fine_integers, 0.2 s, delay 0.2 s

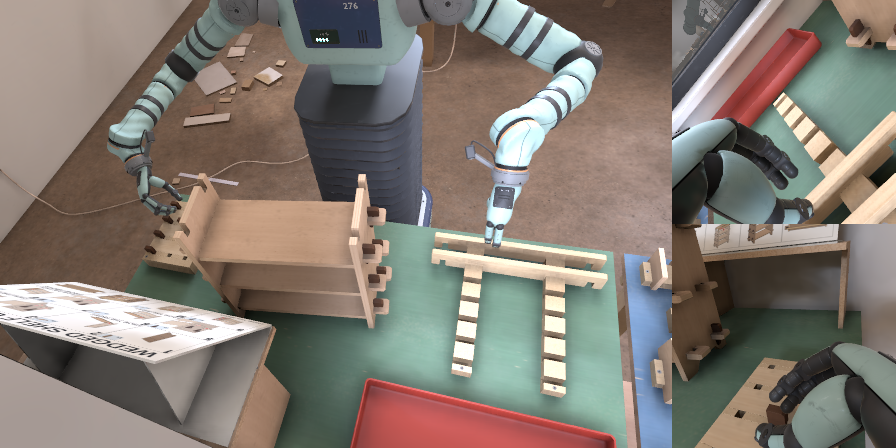R 454 -377 889, 3 77 -64, 100 -4 0, 20, tips 13 23 104, 18 55 105, 3 56 105. L 460 371 916, -1 0 -100, -100 4 1, 20, tips 13 -23 105, 18 -56 105, 4 -55 105. Base. Camera 991 298 1692, -53 -26 -81, -23 96 -15
45404,-37742,88948,-17356,-16731,-8110,1984,1257,2315,10398,1794,5533,10518,321,5585,10498,45960,37072,91615,21792,-22605,-105,1975,1283,-2314,10465,1757,-5562,10500,363,-5536,10524,0,0,0

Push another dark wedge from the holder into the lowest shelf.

47580,-36842,87561,-17355,-16733,-8112,2009,1271,2275,10426,1796,5528,10520,324,5610,10531,45973,37077,91599,21786,-22599,-95,1932,1269,-2344,10411,1760,-5581,10505,367,-5521,10490,1,0,0
